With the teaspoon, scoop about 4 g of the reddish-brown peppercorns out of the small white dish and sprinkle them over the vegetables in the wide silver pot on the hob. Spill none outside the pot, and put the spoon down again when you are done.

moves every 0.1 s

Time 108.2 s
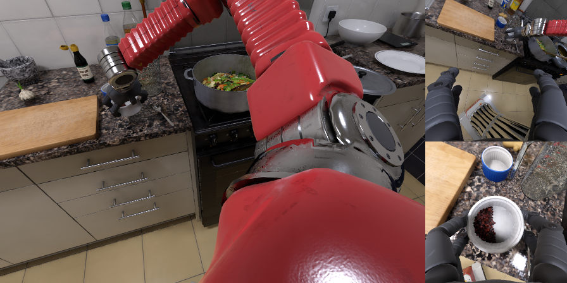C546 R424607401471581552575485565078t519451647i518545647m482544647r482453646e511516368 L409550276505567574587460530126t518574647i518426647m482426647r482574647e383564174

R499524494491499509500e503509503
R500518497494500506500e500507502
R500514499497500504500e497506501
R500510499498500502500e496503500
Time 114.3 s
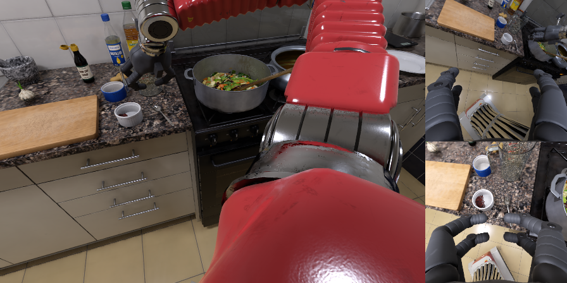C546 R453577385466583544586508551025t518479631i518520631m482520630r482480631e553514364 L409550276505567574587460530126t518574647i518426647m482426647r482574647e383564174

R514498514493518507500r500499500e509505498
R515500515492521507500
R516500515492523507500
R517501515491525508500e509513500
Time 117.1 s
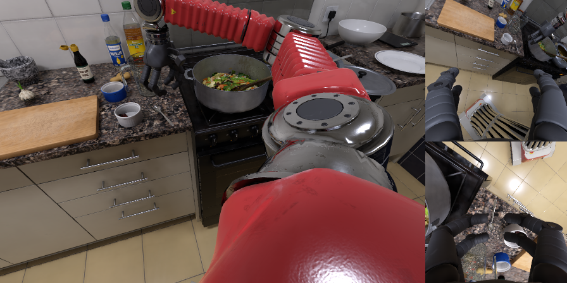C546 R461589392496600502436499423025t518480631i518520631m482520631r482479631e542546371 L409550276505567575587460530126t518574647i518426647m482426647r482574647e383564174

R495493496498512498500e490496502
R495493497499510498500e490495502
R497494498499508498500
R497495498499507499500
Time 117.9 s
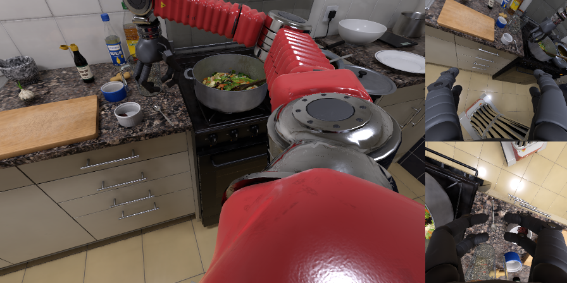C546 R459586391500600500423500436025t518480631i518520631m482520631r482479631e536545372 L409550276505567574587460530126t518574647i518426647m482426647r482574647e383564174

R500504501
R500511503
R499522507
R499531510
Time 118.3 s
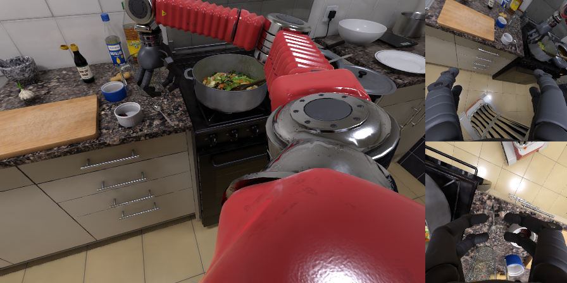C546 R458591392500600500423500436025t518480631i518520631m482520631r482479631e536546372 L409550276505567574587460530126t518574647i518426647m482426647r482574647e383564174

R498538511500501501500
R498541512
R499541511
R499539509
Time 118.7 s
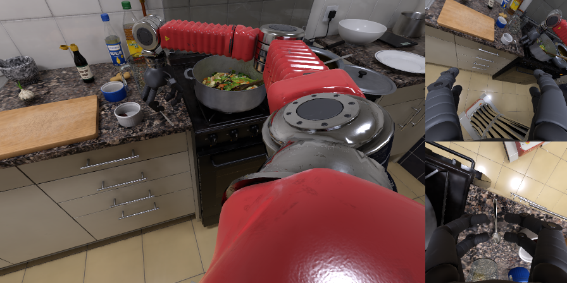C546 R457610398500600500423500436025t518480631i518520631m482520631r482479631e535550372 L409550276505567574587460530126t518574647i518426647m482426647r482574647e383564174

R500533505
R500528502
R500522501
R500516500e498501500
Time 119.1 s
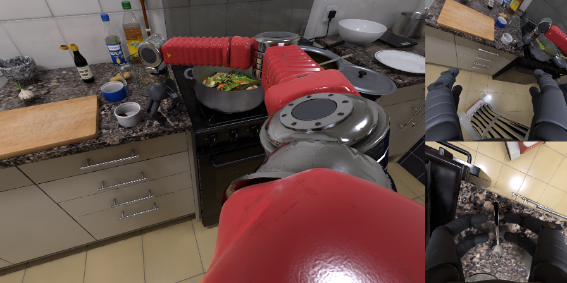C546 R457621399500600500423500436025t518480631i518520631m482520631r482479631e534554371 L409550276505567574587460530126t518574647i518426647m482426647r482574647e383564174

R501510500
R501505500
hold
hold
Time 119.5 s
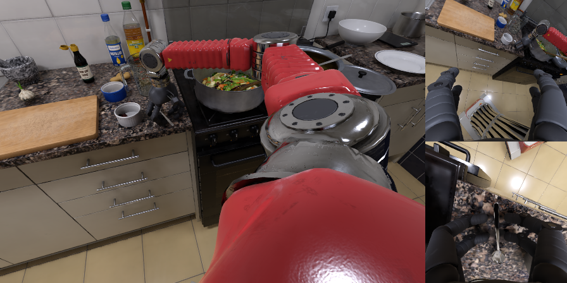C546 R457624399500600500423500436025t518480631i518520631m482520631r482479631e534554371 L409550276505567574587460530126t518574647i518426647m482426647r482574647e383564174

hold
R501498499
R500499499
R500500498500499499500
R500502499
R500502499500499500500
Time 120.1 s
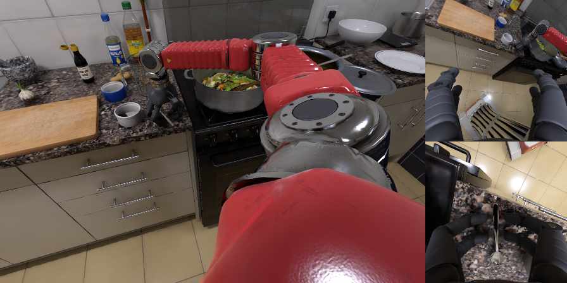C546 R457624398500600500423500436025t518480631i518520631m482520631r482479631e533554371 L409550276505567574587460530126t518574647i518426647m482426647r482574647e383564174

R500503500
R501503499
R501503499
R501499500
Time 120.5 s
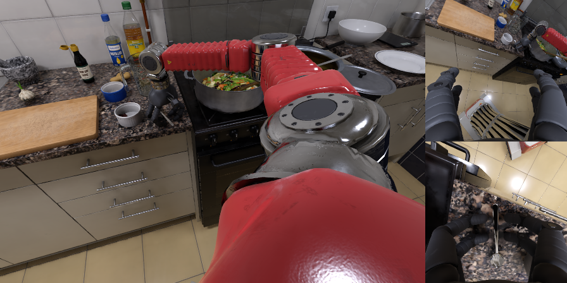C546 R456626399500600500424500435024t518480631i518520630m482520630r482479630e533554372 L409550276505567575587460530126t518574647i518426647m482426647r482574647e383564174

hold
hold
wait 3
Rt500502500i500498500m500498500r500501500
R501499499t500505500i500495500m500495500r500505500
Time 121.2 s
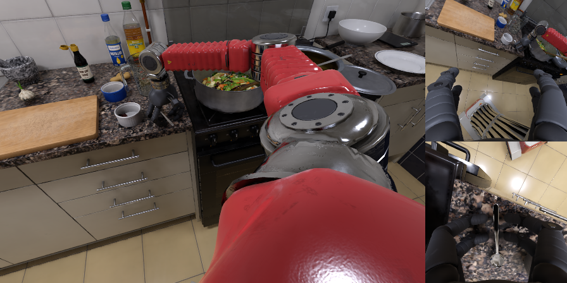C546 R457626399500600500424500435023t518481631i518520631m482520630r482480630e533554371 L409550276505567574587460530126t518574647i518426647m482426647r482574647e383564174

hold
Rt500504500i500495500m500495500r500505500
R500500500t500503500i500495500m500495500r500505500
Ri500495500m500495500r500505500
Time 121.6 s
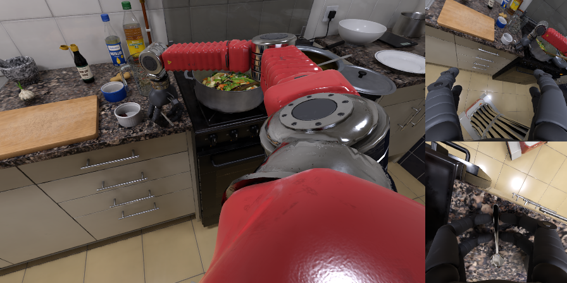C546 R456626399500600500424500435012t518486630i518514630m482514630r482486630e533554372 L409550276505567575587460530126t518574647i518426647m482426647r482574647e383564174

Rt500503500i500495500m500495500r500505500
Rt500503500i500495500m500495500r500505500
Rt500503500i500495500m500495500r500505500
R501500499t500504500i500495500m500500501r500500501
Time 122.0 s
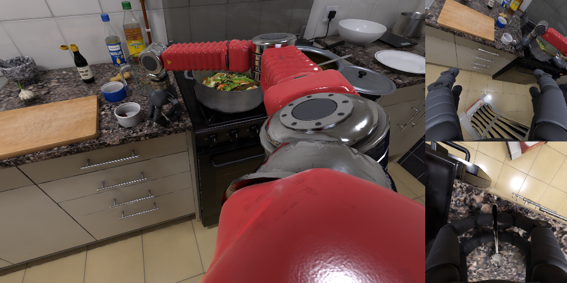C546 R456626399500600500424500435004t518489631i518509631m482510631r482490631e533554372 L409550276505567575587460530126t518574647i518426647m482426647r482574647e383564174

Rt500504500i500498500m500501500r500499500
Rt500501499i500497498m500497498r500503498
R501500500t500502497i500495496m500493496r500507496
Ri500494496r500506497
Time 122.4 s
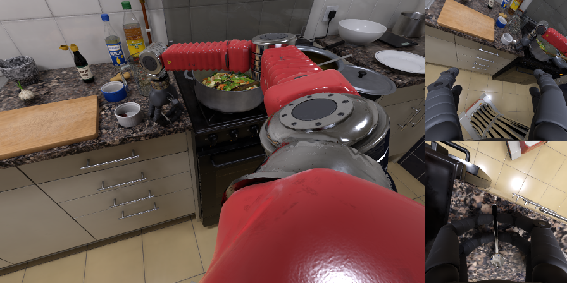C546 R457626399500600500424500435003t518489630i518508630m482509630r482490630e533554371 L409550276505567574587460530126t518574647i518426647m482426647r482574647e383564174

Rm500495497r500505498
Rt500503499i500495498m500495498
hold
hold
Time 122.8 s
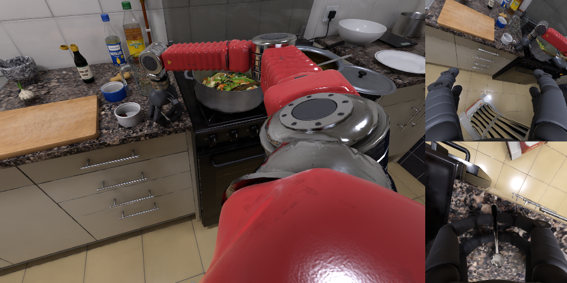C546 R457626399500600500424500435003t518489630i518508630m482509630r482490630e533554371 L409550276505567574587460530126t518574647i518426647m482426647r482574647e383564174

R500498499
R500496499
R500490499
R501484500
R501476500
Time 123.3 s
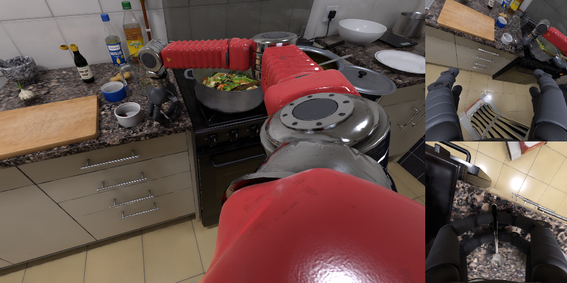C546 R457624398500600500424500435003t518489630i518508631m482509630r482490630e534554371 L409550276505567574587460530126t518574647i518426647m482426647r482574647e383564174

R501470500500498499500
R502468500500495497500
R502472501500492495500
R502479502500489493500
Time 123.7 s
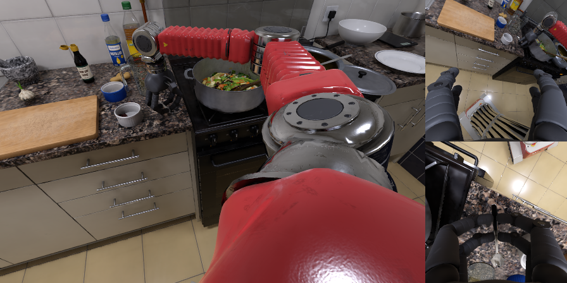C546 R457611399504600500428503431003t518489630i518508631m482509630r482490630e533551372 L409550276505567575587460530126t518574647i518426647m482426647r482574647e383564174

R503486503499486491500
R503490504499484489500
R502490505500483489500
R500490505500483489500
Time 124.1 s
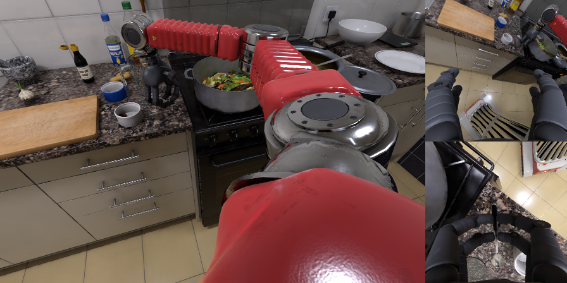C546 R458606400517598501445511417003t518489630i518508631m482509630r482490630e526550372 L409550276505567574587460530126t518574647i518426647m482426647r482574647e383564174

R500490506500483489500
R498490506500483489500
R497490506500483489500
R496490506500483489500e477492499
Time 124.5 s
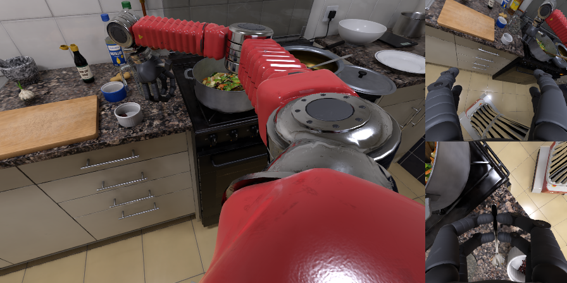C546 R458603403532595507469517406003t518489630i518508631m482509630r482490630e517549372 L409550276505567574587461530126t518574647i518426647m482426647r482574647e383564174

R496490506500483489500e478487499
R494490506500483489500e478483498
R493490506500483489500e478483497
R492490506500484490500e480482496
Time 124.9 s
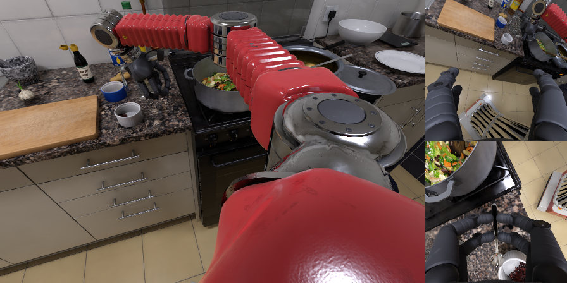C546 R456599406544589516496519402003t518489630i518508631m482509630r482490630e508543371 L409550276505567574587461530126t518574647i518426647m482426647r482574647e383564174

R491490506499484490500e479483495
R489490505499483490500e477481494
R488490505500482489500e478485493
R487490505500483489500
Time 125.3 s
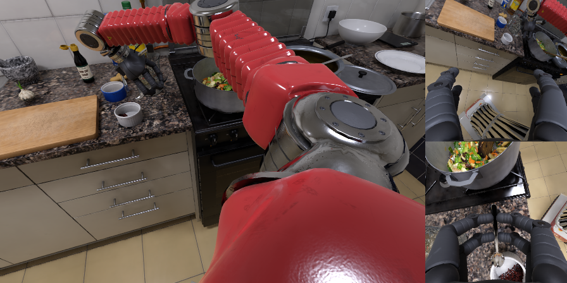C546 R452595409551582526522517404003t518489630i518508631m482509630r482490630e499536369 L409550276505567574587460530126t518574647i518426647m482426647r482574647e383564174

R487492505500483489500
R486492505500483490500
R485491504500483490500t500503498i500495496r500504498
R484492502500483489500
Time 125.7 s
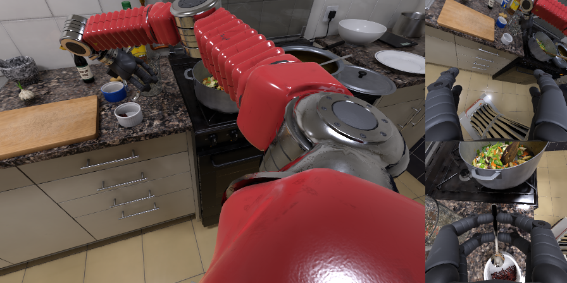C546 R446592412555573539547511412003t518489630i518508631m482509630r482490630e491535366 L409550276505567574587460530126t518574647i518426647m482426647r482574647e383564174

R483493502500484489500
R484494501500485491500
R486495501499487492500
R491495500500490494500
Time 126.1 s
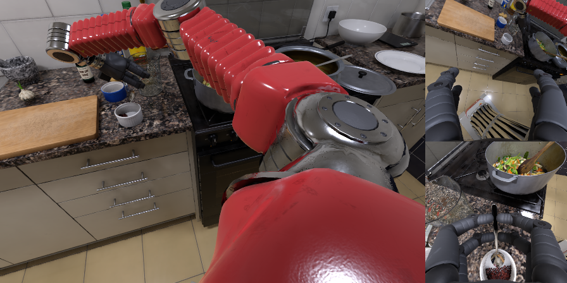C546 R439590413556566550565503424003t518489630i518508630m482509630r482490630e484535362 L409550276505567574587460530126t518574647i518426647m482426647r482574647e383564174

R494497500500494497500
R498498500500497499500
R500498500
R501498499
